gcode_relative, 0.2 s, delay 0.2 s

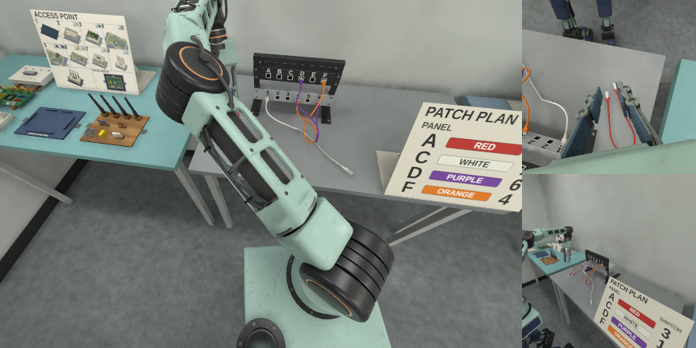R 536 202 184, -33 -9 -94, -26 97 -1, 30. Base. Camera -12 131 641, 53 -3 -85, -6 -100 0

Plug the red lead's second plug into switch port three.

G91 G1 X10.0 Y6.4 Z-40.4
